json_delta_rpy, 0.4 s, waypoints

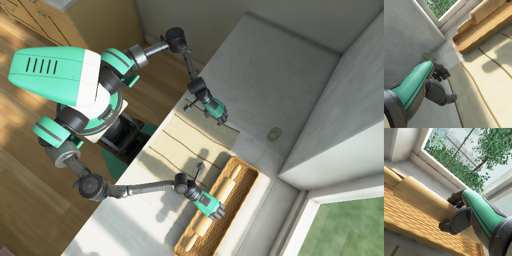R 763 -69 1021, 29 0 -96, 96 -1 29, 46, tips 15 12 124, 21 73 125, 4 73 126, -13 75 121, -28 74 109. L 549 263 1039, 1 -1 -100, -100 -1 -1, 50, tips 15 -14 125, 21 -80 125, 4 -79 125, -13 -80 122, -27 -82 109. Base. Camera 727 -153 2082, -21 29 -93, 83 55 -2

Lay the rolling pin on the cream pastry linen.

{"right": {"position": {"x": -1.2, "y": 0.8, "z": 2.9}, "grip": 0.33, "thumb": {"thumb_x": -1.7, "thumb_y": 32.1, "thumb_z": -7.0}, "index": {"index_x": -1.2, "index_y": -15.7, "index_z": -3.9}, "middle": {"middle_x": 0.7, "middle_y": -9.0, "middle_z": -3.1}, "ring": {"ring_x": 0.6, "ring_y": -3.3, "ring_z": -0.9}, "little": {"little_x": 0.7, "little_y": -1.9, "little_z": -0.1}}, "left": {"position": {"x": -0.7, "y": 0.0, "z": 0.4}, "rotation": {"roll": 0.2, "pitch": -0.2, "yaw": 0.2}, "grip": 0.51, "thumb": {"thumb_x": -0.1, "thumb_y": 0.5, "thumb_z": 0.0}, "index": {"index_x": 0.0, "index_y": -0.1, "index_z": 0.0}, "middle": {"middle_x": 0.0, "middle_y": 0.1, "middle_z": 0.0}, "ring": {"ring_x": 0.0, "ring_y": 0.1, "ring_z": 0.0}}, "base": {"forward": -2.2, "left": 3.4, "turn_left": 0.0}}
